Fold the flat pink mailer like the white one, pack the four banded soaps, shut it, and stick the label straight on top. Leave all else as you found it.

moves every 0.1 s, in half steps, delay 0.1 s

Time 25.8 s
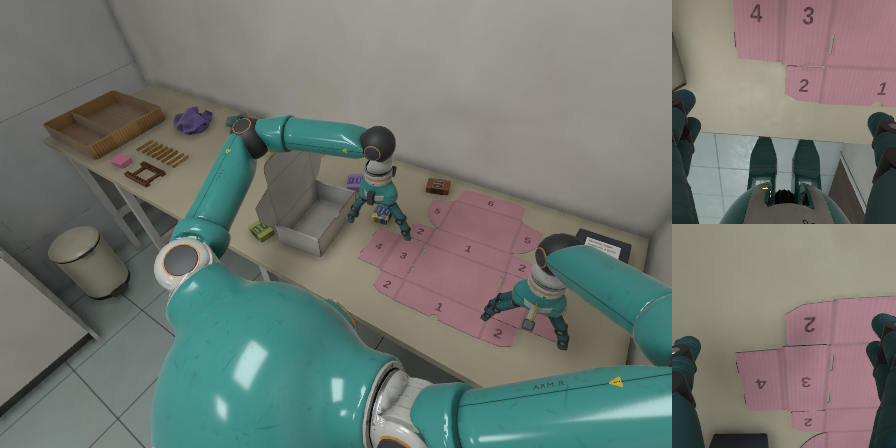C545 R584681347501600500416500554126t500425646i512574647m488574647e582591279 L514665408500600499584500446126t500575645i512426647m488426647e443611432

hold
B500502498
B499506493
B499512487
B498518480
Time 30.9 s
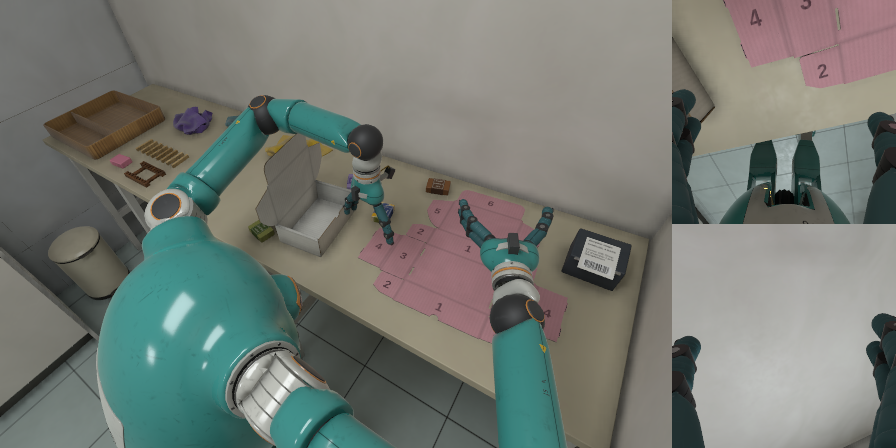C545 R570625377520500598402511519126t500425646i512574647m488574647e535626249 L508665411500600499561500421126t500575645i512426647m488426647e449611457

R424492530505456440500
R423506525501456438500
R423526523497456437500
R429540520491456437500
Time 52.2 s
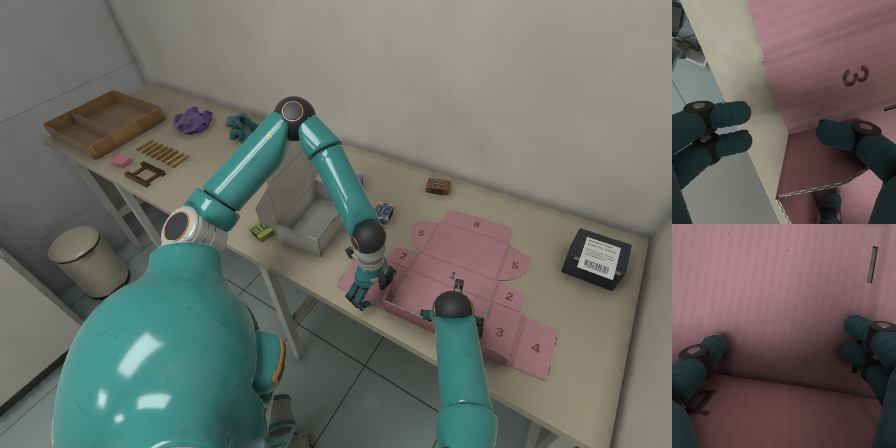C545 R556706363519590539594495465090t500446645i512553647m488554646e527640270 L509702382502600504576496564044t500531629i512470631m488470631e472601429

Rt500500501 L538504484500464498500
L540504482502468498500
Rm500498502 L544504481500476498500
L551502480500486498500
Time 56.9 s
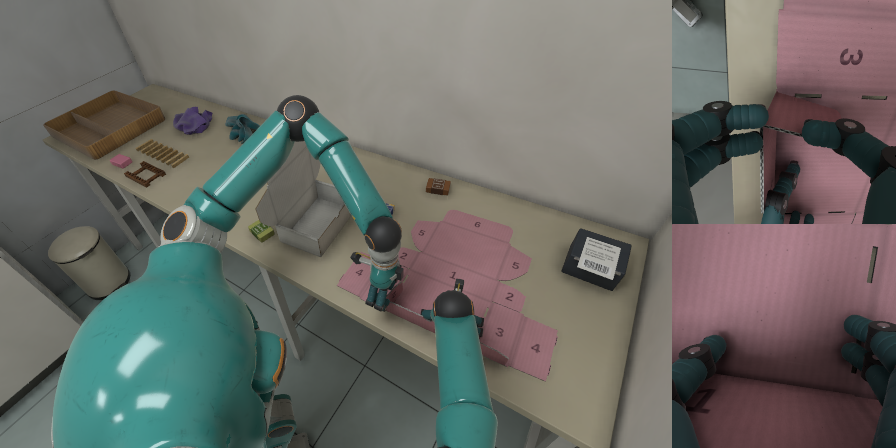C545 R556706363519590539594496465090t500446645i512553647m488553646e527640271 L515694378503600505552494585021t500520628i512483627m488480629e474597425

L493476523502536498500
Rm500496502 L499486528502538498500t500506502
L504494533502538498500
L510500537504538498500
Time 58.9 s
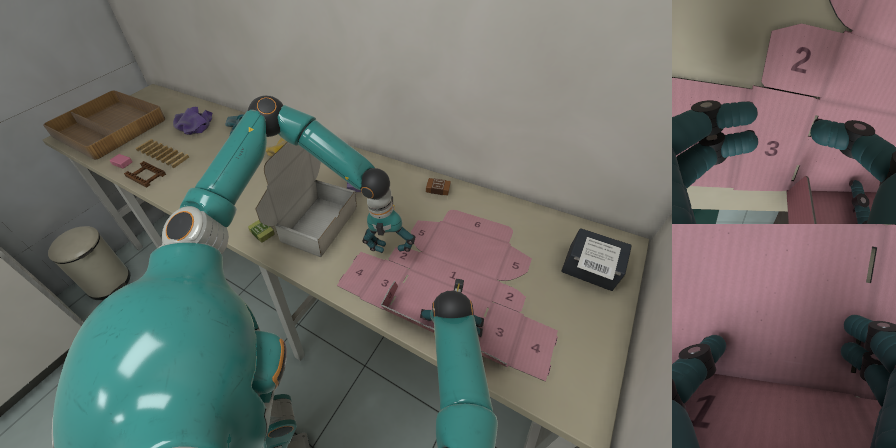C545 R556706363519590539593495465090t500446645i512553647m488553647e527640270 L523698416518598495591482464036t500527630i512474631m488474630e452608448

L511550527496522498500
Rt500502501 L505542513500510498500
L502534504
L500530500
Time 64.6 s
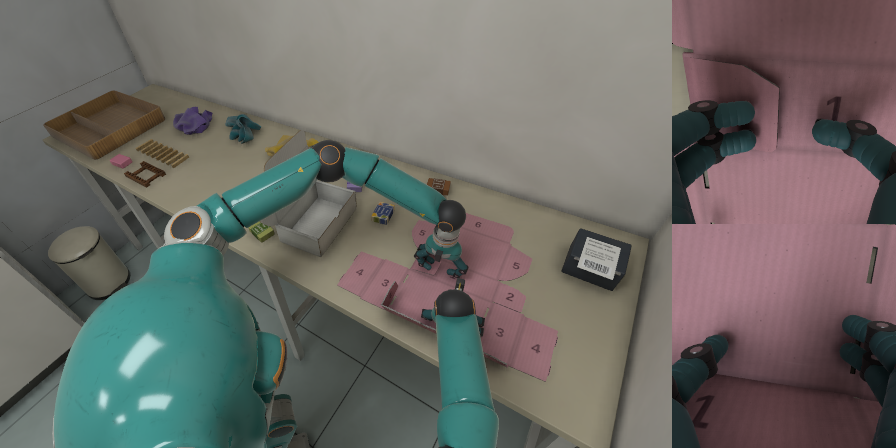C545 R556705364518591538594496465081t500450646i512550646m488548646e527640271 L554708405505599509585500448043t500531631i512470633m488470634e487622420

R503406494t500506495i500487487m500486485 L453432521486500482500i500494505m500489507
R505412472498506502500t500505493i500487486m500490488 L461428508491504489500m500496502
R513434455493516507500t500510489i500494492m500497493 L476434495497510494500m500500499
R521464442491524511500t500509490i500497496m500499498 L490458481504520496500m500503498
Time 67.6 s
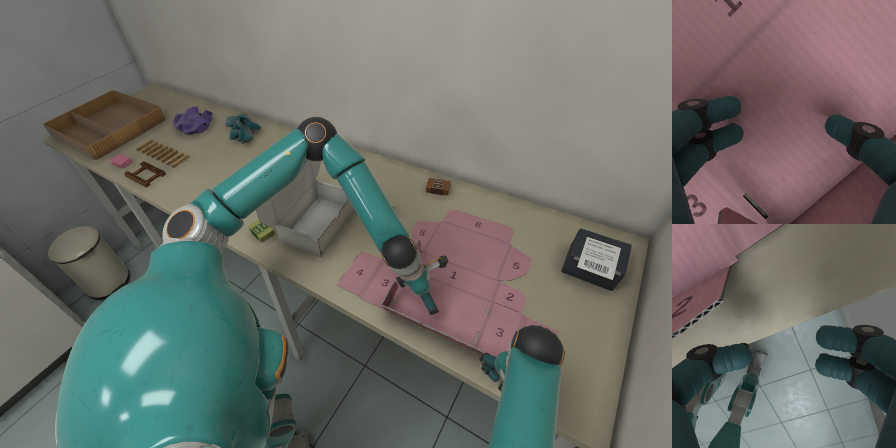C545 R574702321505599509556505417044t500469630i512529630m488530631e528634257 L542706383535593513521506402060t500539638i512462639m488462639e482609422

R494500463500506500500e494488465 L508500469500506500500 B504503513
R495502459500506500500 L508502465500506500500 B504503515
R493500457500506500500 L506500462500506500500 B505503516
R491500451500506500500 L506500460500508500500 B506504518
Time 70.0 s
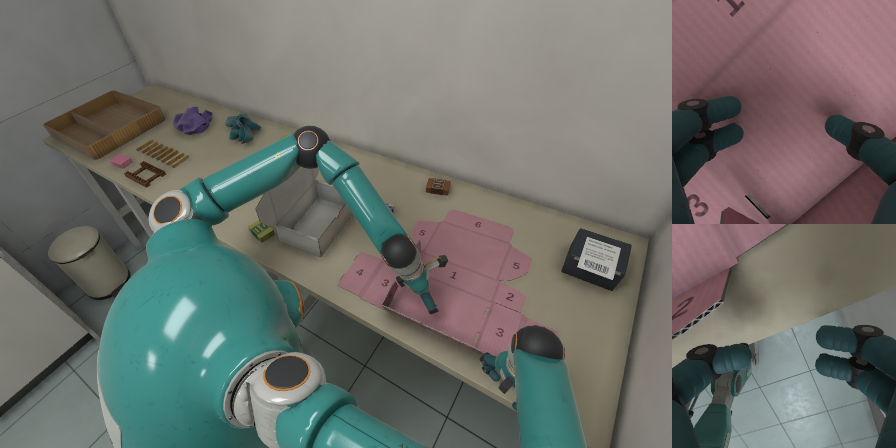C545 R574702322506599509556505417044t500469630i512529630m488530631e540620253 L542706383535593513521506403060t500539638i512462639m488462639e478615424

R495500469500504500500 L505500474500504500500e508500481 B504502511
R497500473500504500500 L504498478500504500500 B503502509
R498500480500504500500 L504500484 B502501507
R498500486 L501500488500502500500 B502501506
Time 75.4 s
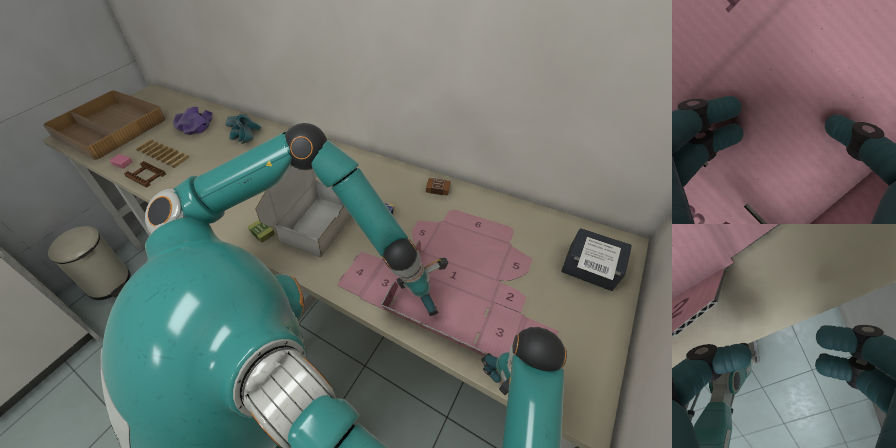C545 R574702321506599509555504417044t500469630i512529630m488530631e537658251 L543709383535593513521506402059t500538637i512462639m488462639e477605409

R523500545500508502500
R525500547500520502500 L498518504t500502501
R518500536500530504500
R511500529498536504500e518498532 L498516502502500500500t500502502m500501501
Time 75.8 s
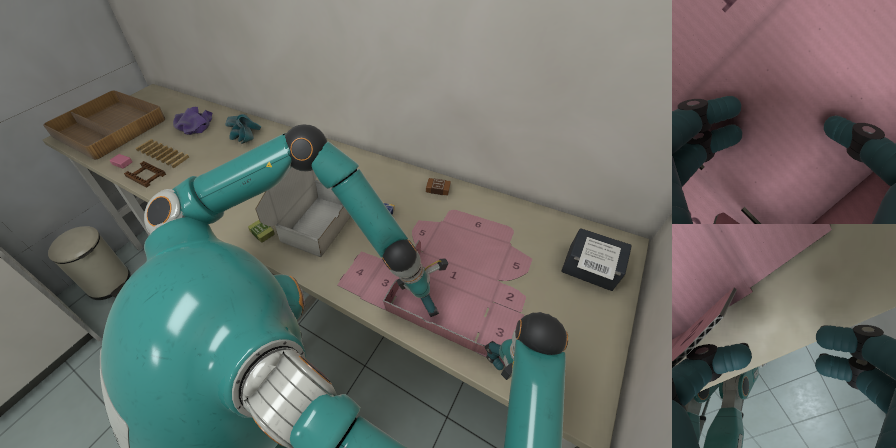C545 R577702328505600508549505413044t500469630i512529630m488530631e542660258 L543710383535593512521505402060t500538636i512462639m488461638e478605409

R509500529498538504500e519492530
R504500533500538504500e517500532 Lt500502503
R496502536500538504500e515500532 Lt500503503m500502501
R492502537498538504500e515492530
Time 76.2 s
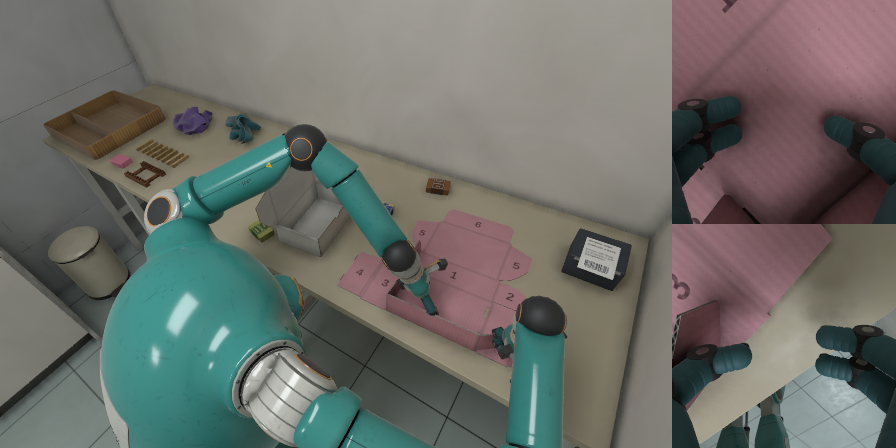C545 R578702335504600506523505403044t500469630i512529630m488530631e545661265 L543710383536592513521505402060t500538636i512462639m488461638e478605409

R488502537498538504500e515496530 L498518504
R478504538498538504500e513496528 Lt500504503m500502501
R472502537500538502500e511496525 L498518504502500502500
R470500533500538502500e507504523 Lm500502501
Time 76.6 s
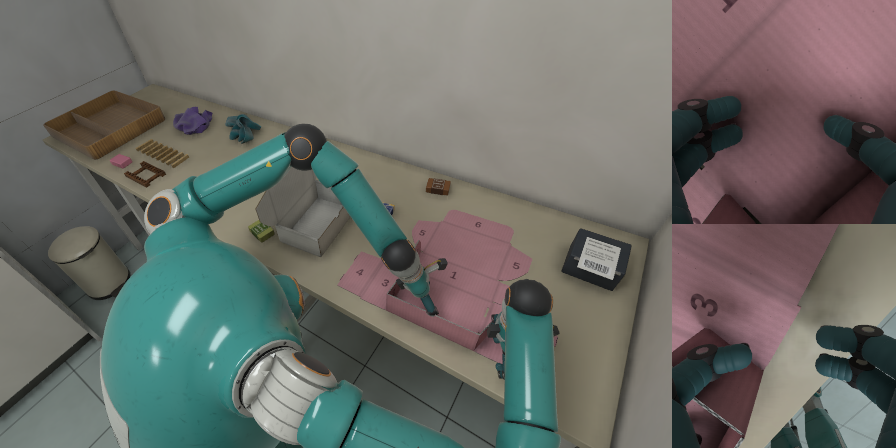C545 R575703342502600504494504400043t500469630i512529630m488530631e549660272 L543709383536592512521505402059t500538637i512462639m488461638e477605409

R467504528500538502500e506500519 Lt500504502
R469502525502536502500e507490513
R469500523502536500500t500500499e505496511 Lt500504502
R465502524502534500500
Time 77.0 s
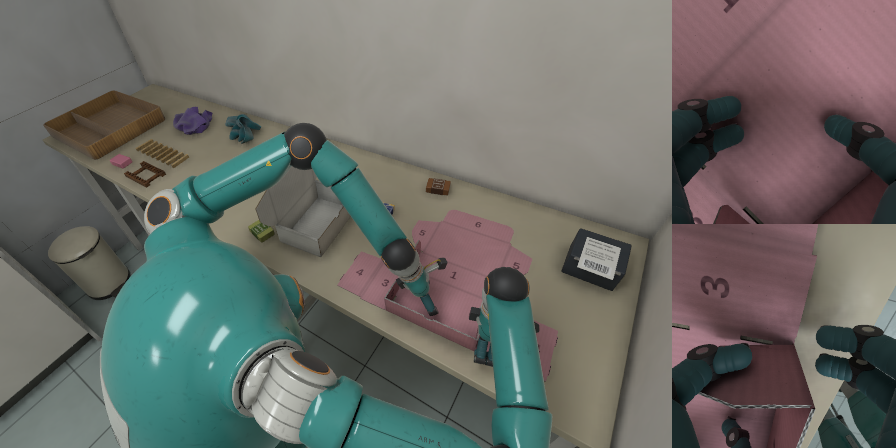C545 R568703349502600503466504406044t500469630i512529630m488530631e550659276 L543709383536593512520505402060t500539638i512462639m488462639e477604409

R463500528502528500500
R460500532502516500500t500499500e505502523 Lt500504502
R462500532e509490523
R475500521e506492517
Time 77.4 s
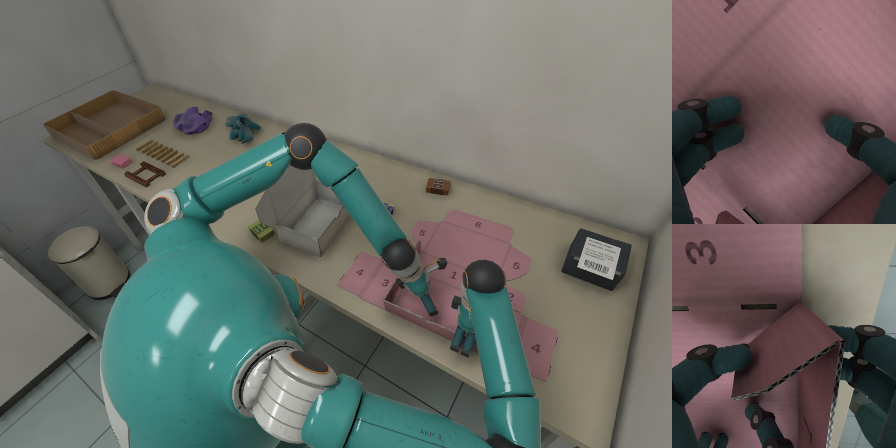C545 R560703355503600504447505415044t500469629i512530631m488530631e551660280 L543709384536593512520505402060t500539638i512462639m488462639e477604409

Rt500500501
Lt500504502
Rm500499499 Lm500500501
Rt500504500i500498500m500497499
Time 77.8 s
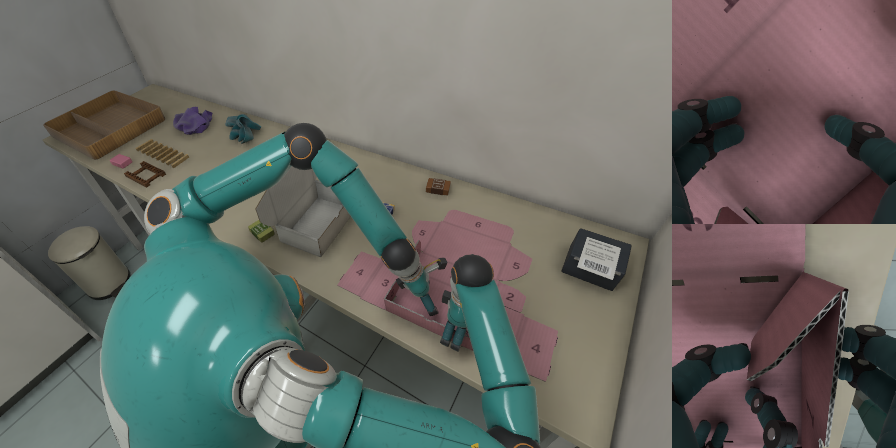C545 R557703357503600504447505415045t500468629i512531631m488531631e552659282 L543709384536592512520505402060t500539638i512462639m488463639e477604409

R502502498t500509497i500493498m500493498
R500502498t500514495i500489496m500489496
R498500496t500513494i500488495m500488495
R498500496t500510496i500489496m500489496
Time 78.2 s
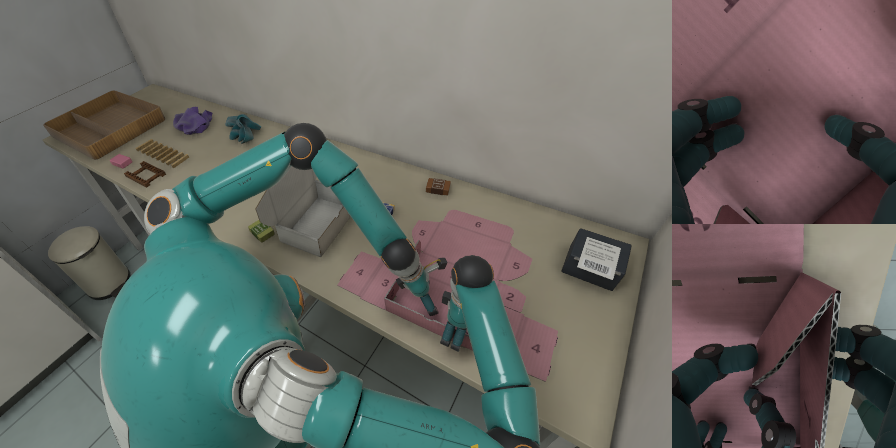C545 R556703357503600504447505415033t500476627i512526630m488526630e552659281 L543709384536592512520505402060t500539638i512462639m488462639e477604409

R500500496t500506499i500491498m500491498 Lt500505502
R500500496t500504501i500493499m500493499
R499500494t500505500i500493499m500493499 Lm500499501
R499500494t500506499i500493499m500493499
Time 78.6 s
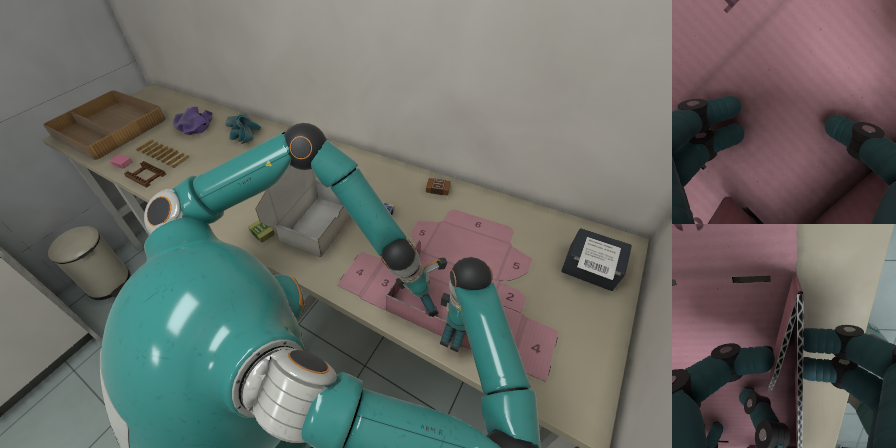C545 R556703356503600504448506415016t500485625i512518627m488517627e552659280 L543709384536592512520505402060t500539638i512462639m488463639e477604409

R498502496t500507499i500493499m500493499 Lt500504501
R498502496t500507499i500493499m500493499
R499502494t500507498i500492498m500492498 Lm500499500
R499502494t500508497i500491497m500491497
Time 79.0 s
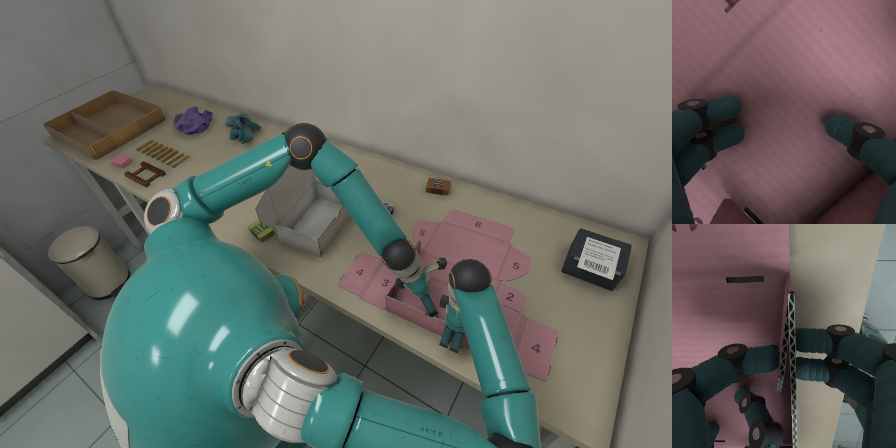C545 R555703355504600504447506415006t500489626i512513628m488513628e551659279 L543709384536592512520505402060t500539637i512462639m488463639e477604409

R499504494t500509497i500490496m500491496 Lm500498501
R499506494m500490495
R499506494t500510496i500490495m500490495
hold
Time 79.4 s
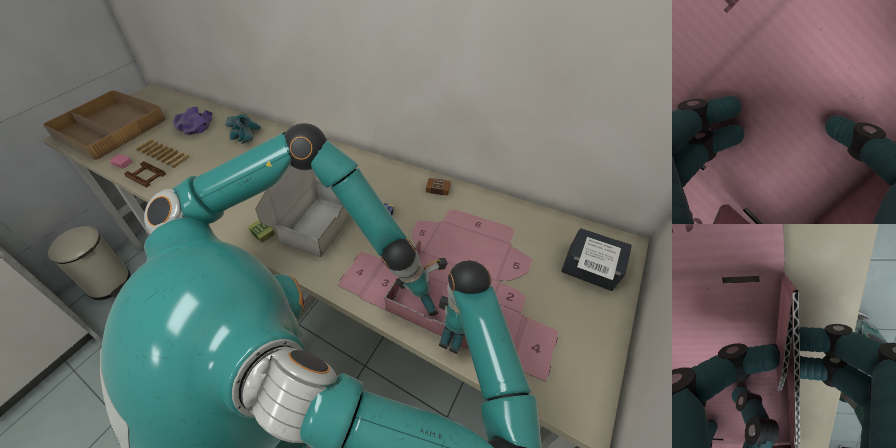C545 R555703354504600505447506415006t500489627i512512630m488512630e551658278 L543709384536592512520505402060t500539637i512462639m488462638e477605409

Lt500503502
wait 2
R502506500498498502500t500505498i500495497m500495497
R504506502t500500499i500499500m500499500
R508506503t500498500i500501500m500501500 Lm500498502
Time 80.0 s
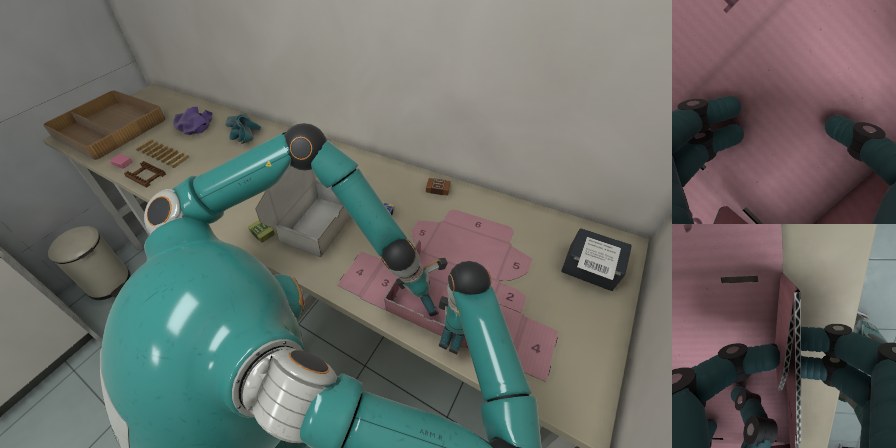C545 R554703354503600505447506415006t500489627i512512630m488512630e551658278 L543709383536592512521505402060t500539637i512462639m488462638e477605409

R512506503t500497500i500503500m500503500
R518502502t500496501i500504500m500504500 Lt500503502
R522498500t500491502i500508500m500508500
R525494497t500485502i500513500m500513500
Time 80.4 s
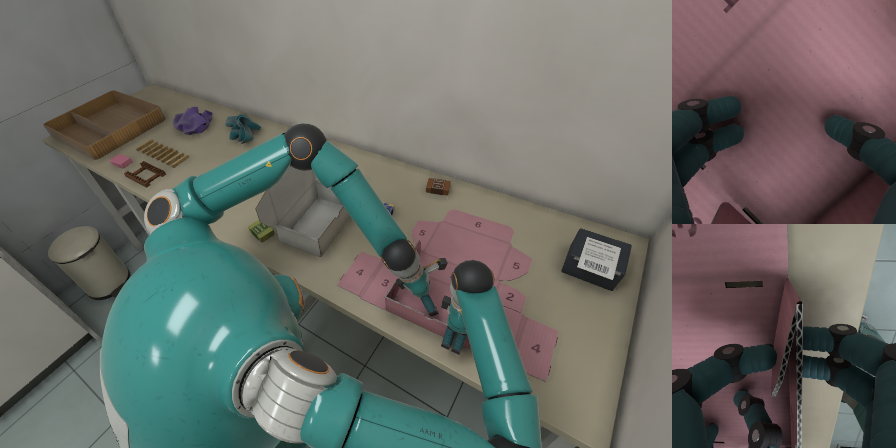C545 R556703354503600504448505415013t500486627i512516630m488515631e551658278 L543709383536592512521505402060t500539637i512462639m488462639e477605409

R527492493t500484502i500512499m500513499
R529488493t500490501i500510499m500510499
R529484495t500498501i500501500m500501500
R524482499t500499502i500495499m500495499 Lt500503502m500498501
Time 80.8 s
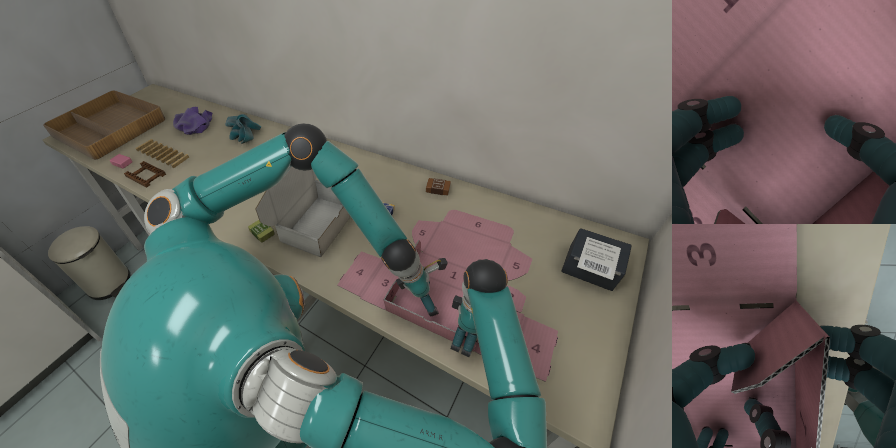C545 R562701353503600504448505415042t500470630i512529630m488529630e552656277 L543709383536592512521505402060t500539637i512462639m488462639e477604409

R522480500t500506500i500489497m500489497
R516472502t500508499i500489497m500489497
R510466501500498500500t500503500i500495499m500494499 Lm500498501
R512466499500484500500t500500498i500498501m500496500
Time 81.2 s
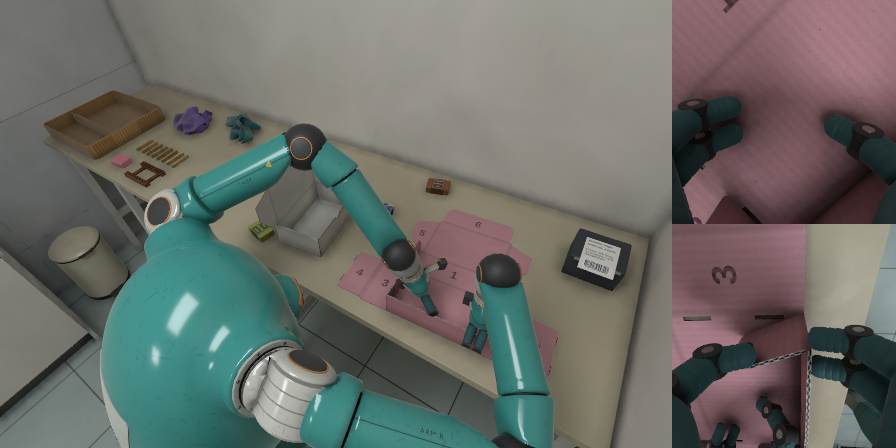C545 R566696352503600505448505415032t500474630i512522628m488523629e552654278 L543709383536592512521505402060t500538637i512462639m488462639e477604409

R520468500502470500500t500498500i500506503m500504502
R524476505504464500500
R527486511504462498500t500499500
R528494517502462498500
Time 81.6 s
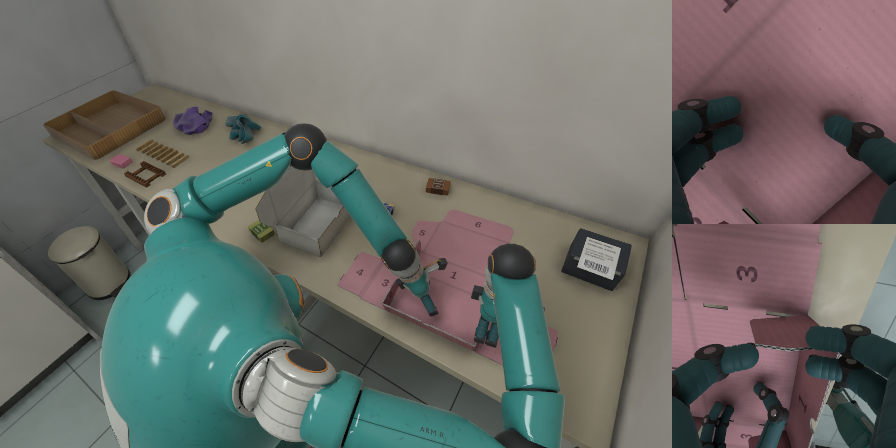C545 R569689352502600507465507407033t500474630i512524630m488524630e553650278 L543709383536592512521505402060t500538637i512462639m488462639e477604409

R528500519502462498500
R528502521504464498500
R528502521504464498500
R528502521504462498500
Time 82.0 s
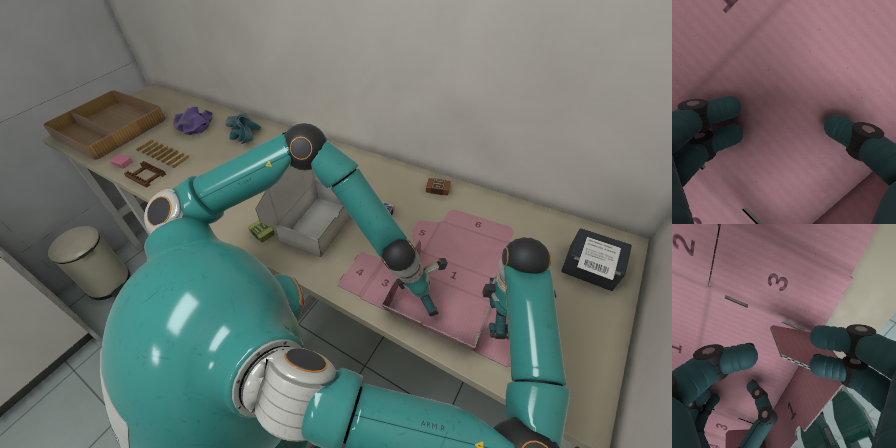C545 R575687356501599510492510401035t500473629i512526631m488526631e554650282 L543709383536592512521505402059t500538637i512462639m488462639e477604409

R528502523504462498500
R528504521504462498500
R528504523504462498500 Lt500504501
R528504523502462498500
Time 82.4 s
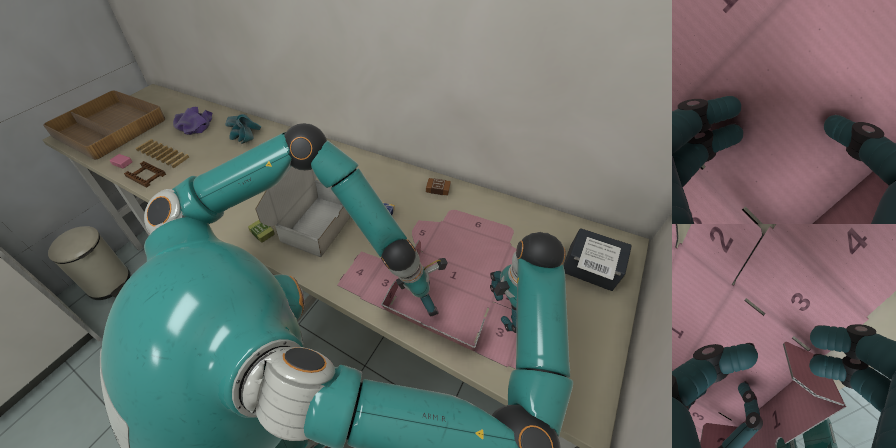C545 R581688361499599513521513403035t500473629i512526631m488526631e555650287 L543709383536592512521505402059t500538637i512462639m488462639e477604409

R528506523502462498500
R530512523504464500500
R529516525504464500500
R529522527502462502500
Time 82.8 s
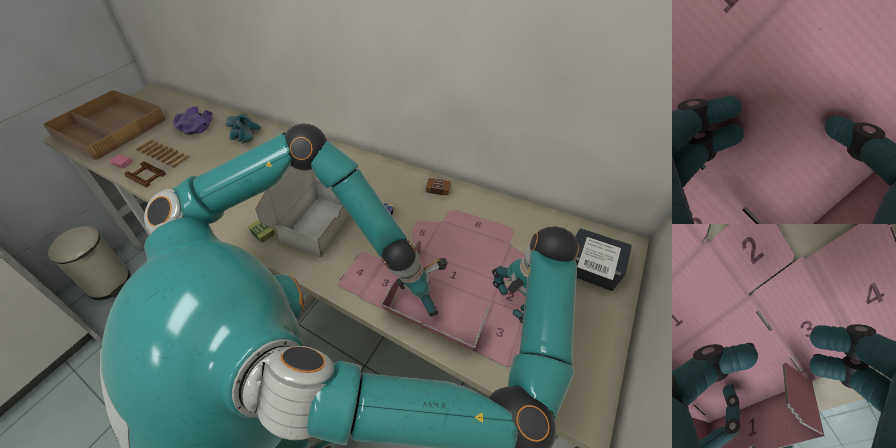C545 R587689366495599515547515413035t500473629i512526631m488526631e556651294 L543709383536592512521505402060t500539637i512462639m488462638e477605409

R529530531502462502500
R528542533502462504500
R530550534500462504500 Lt500503502
R532554536500464504500
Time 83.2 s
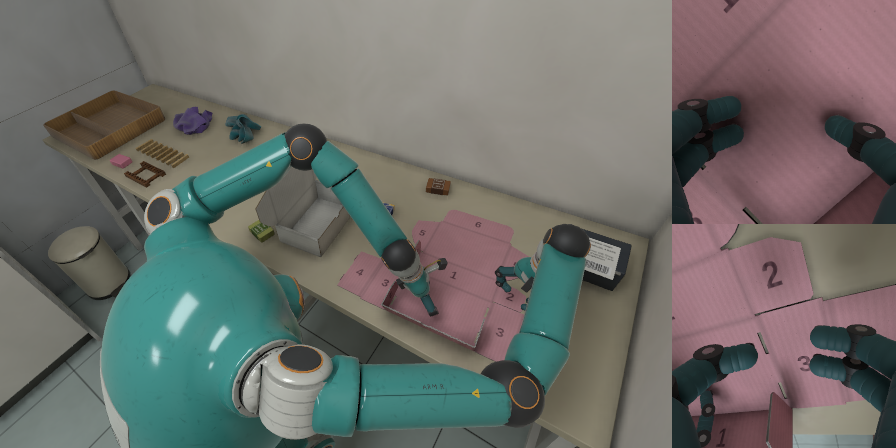C545 R593695372489598514569518430035t500473629i512526631m488526631e556652305 L543709383536592512521505402060t500539637i512462639m488462638e477605409

R528556533499466506500
R518550520500478504500
R509540507500490500500
R508536499
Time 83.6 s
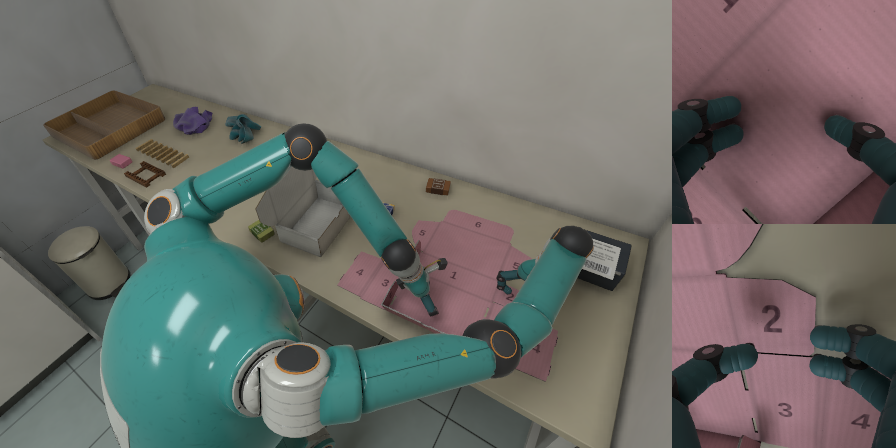C545 R598706378482598511583521448035t500473629i512526631m488526631e554652322 L543709383536592512521505402060t500539637i512462639m488462638e477604409

R504532498
R502520500
Ri500502501
Rm500502502
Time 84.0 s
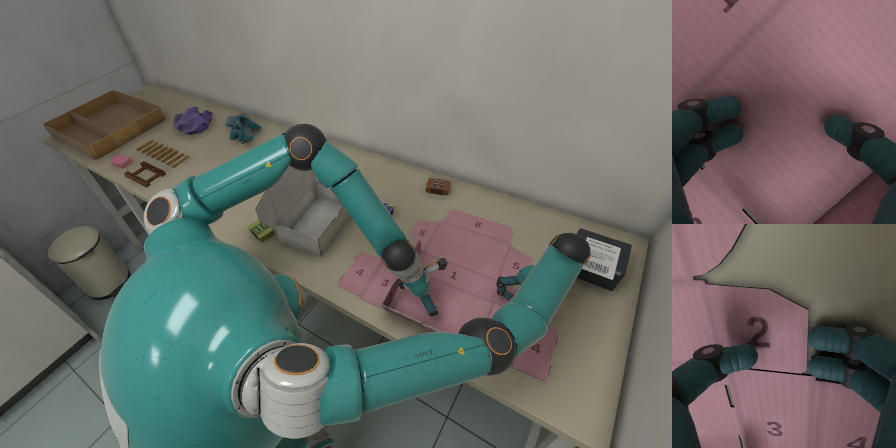C545 R599710378483598511584520449034t500473629i512524629m488524629e553653323 L543709383536592512521505402060t500538637i512462639m488462638e478605409

Ri500503502m500503502
Ri500504503
R495510506m500504503 Lm500498502
R491506507
R487504511i500504503m500504503
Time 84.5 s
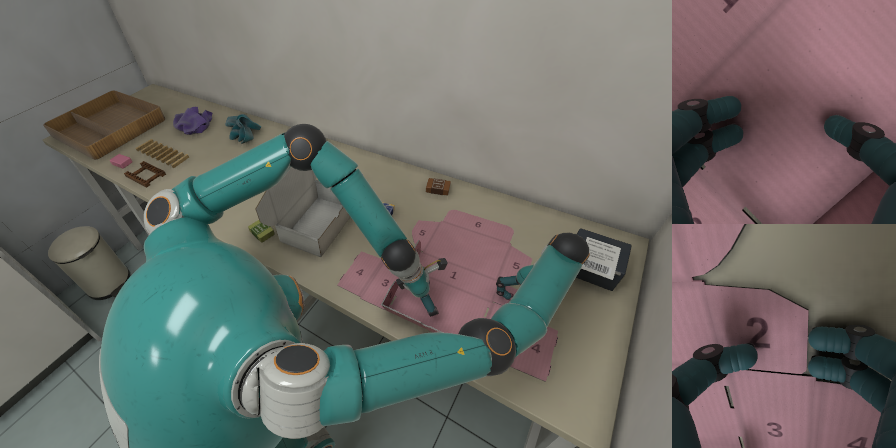C545 R599710378484598510584519449035t500473629i512525629m488525629e553654323 L543709383536592512521505402060t500538637i512462639m488462638e478605409

R485502510
R487492509i500501502m500501502
R491482507
R489468509500500500500i500496500m500496499
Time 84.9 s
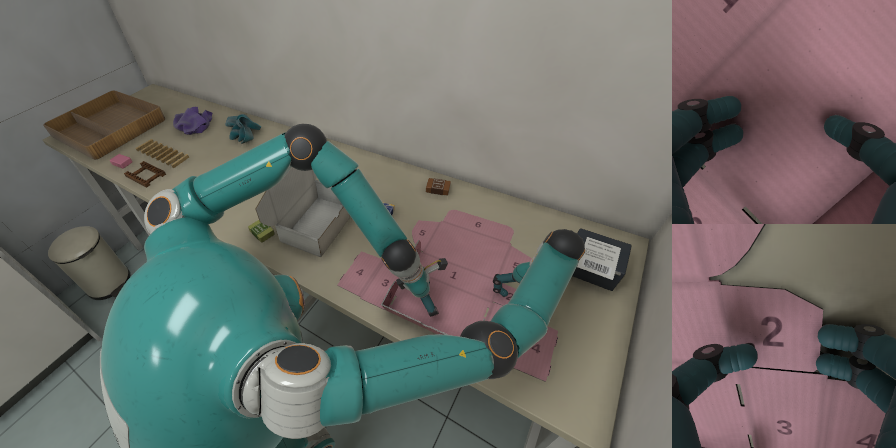C545 R597709379484598510584519449041t500473629i512531632m488531633e553654322 L543709383536593513521505402060t500538637i512462639m488462639e477605409

R485460512496500496500i500494499m500494498
R478460516493500489500i500492498m500492497
R472464519492500485500i500491497m500491497
R465470522492500483500i500490497m500491497e500500496 Lt500504502
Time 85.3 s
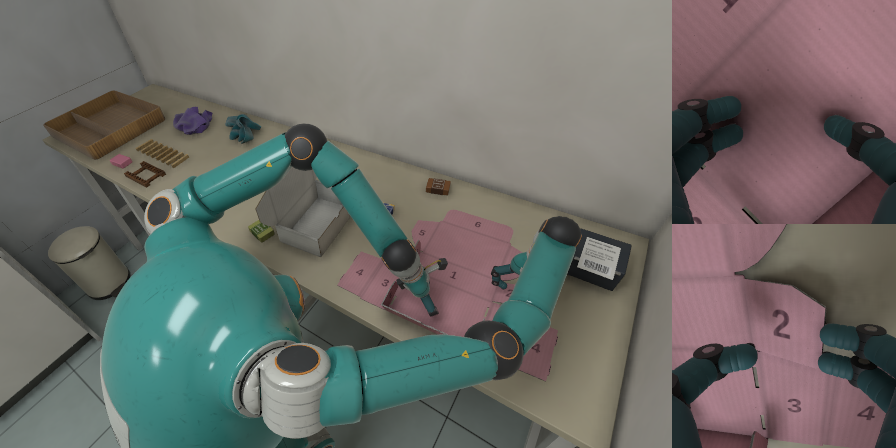C545 R595701381488599507584514448042t500473629i512532633m488532633e554651320 L543709383536593513521505402060t500538637i512462639m488462639e477604409

R463478522492500485500i500491497m500491497e500502502
R474492517495500491500i500492498
Rm500495499 Lm500499501
Rm500498500
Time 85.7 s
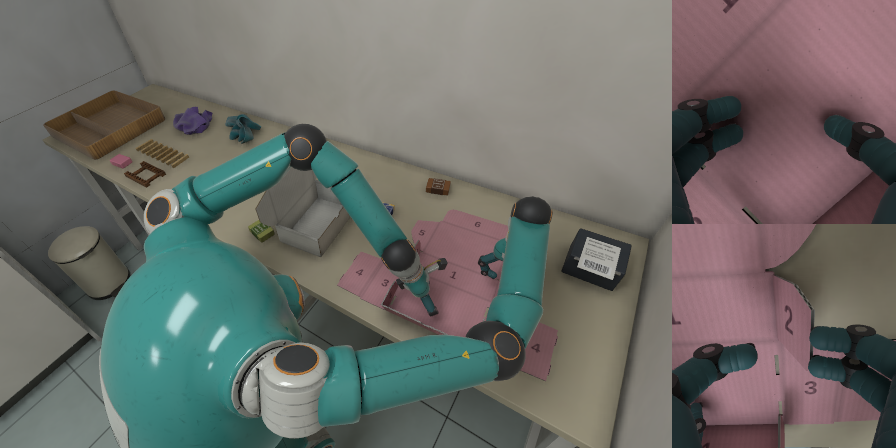C545 R589695384500600501585501447034t500473629i512524629m488524629e555650320 L543709383536592513521505402060t500538637i512462639m488462639e477605409

Ri500499501m500500501
R504508500500498504500m500501502
R528512485506498515500i500501502m500502502
R552520472513500526500i500502502m500502502
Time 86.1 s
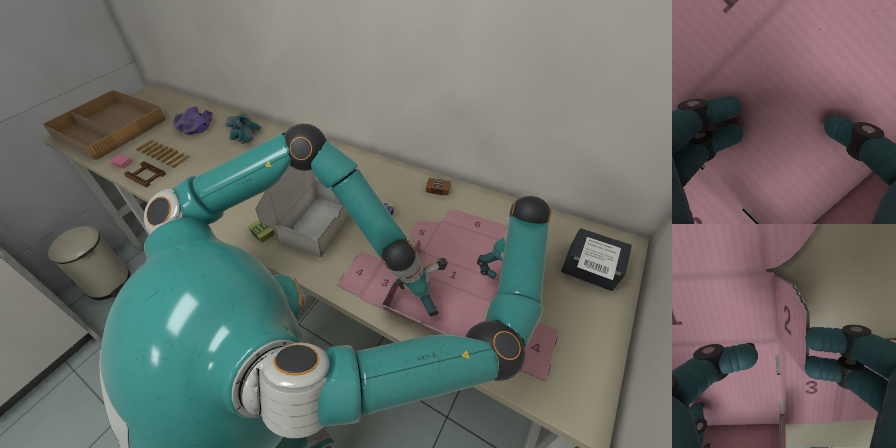C545 R590695384499600501585501448032t500473629i512522629m488522629e555650320 L543709383536592513521505402060t500538637i512462639m488462639e477605409

R558540466513502526500i500503501m500502501
R547558473508500517500m500503500
R519562488505500509500i500502500m500502500
R493550505
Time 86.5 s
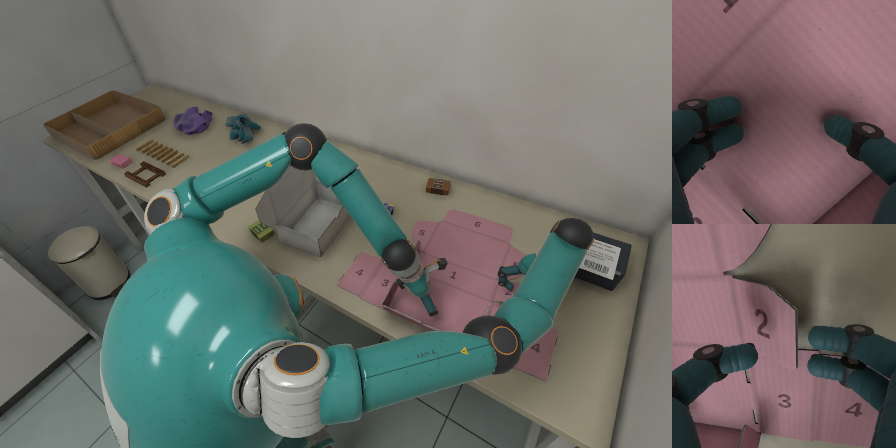C545 R599701379484598509584518448034t500473629i512524630m488524631e554650323 L543709383536592512521505402060t500538637i512462639m488462639e477604409

R476526515
R468500518 Lm500498501
R470474519502500498500
R470456519504500498500
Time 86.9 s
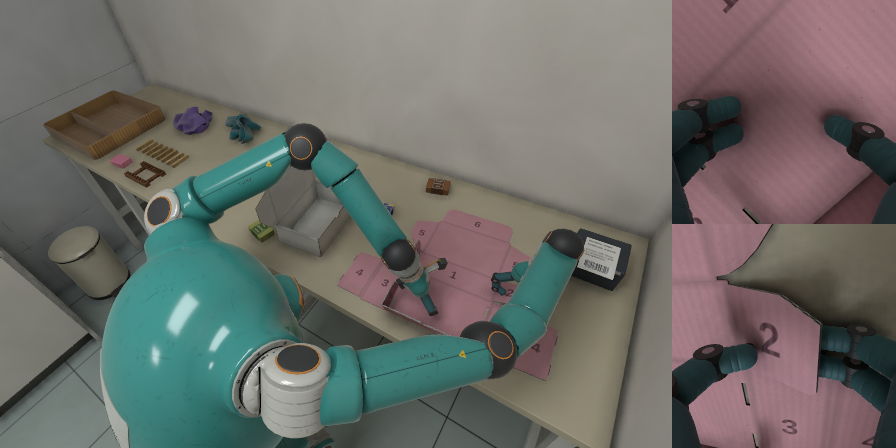C545 R595709381482598511583521449036t500473629i512526631m488526630e553654321 L543709383536592512521505402060t500538637i512462639m488462639e477604409

R465456522505502494500 Lt500504502
R457468527505502492500
R450482531503502490500
R448496532502502486500
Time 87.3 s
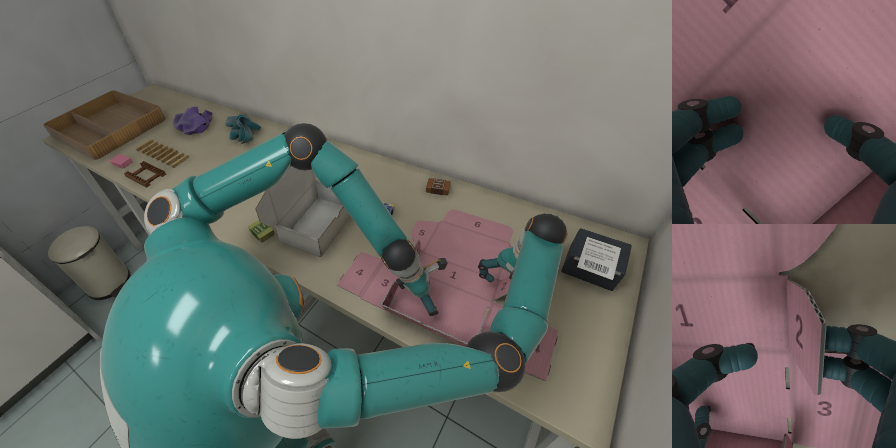C545 R587700386487598514584519449036t500473629i512526631m488526631e555654316 L543709383536592512521505402060t500538637i512462639m488462639e477604409

R448512532498502484500e496520502
R450526531496500483500
R459538526494500485500 Lt500505502m500499501
R472540519492500485500
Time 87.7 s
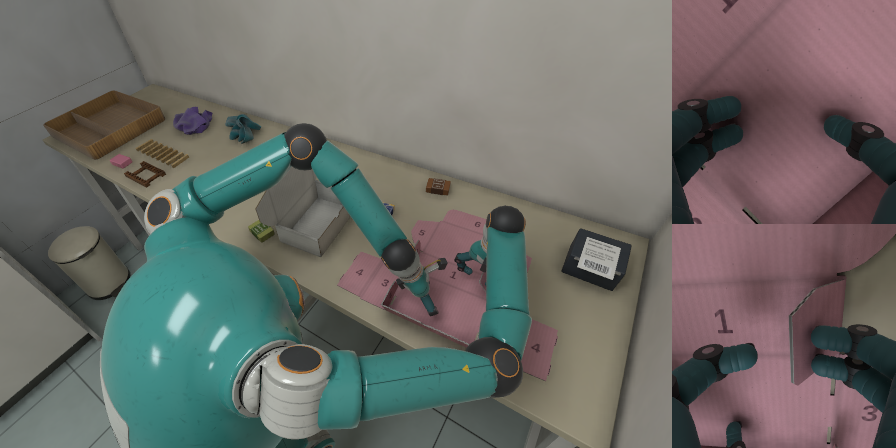C545 R576702393499599512585507448037t500473629i512526631m488527631e554657316 L543709383536592512521505402060t500538637i512462639m488462639e477605409

R481540512492500485500
R487532509493500489500
R496520504496500496500m500499500
Lt500505501
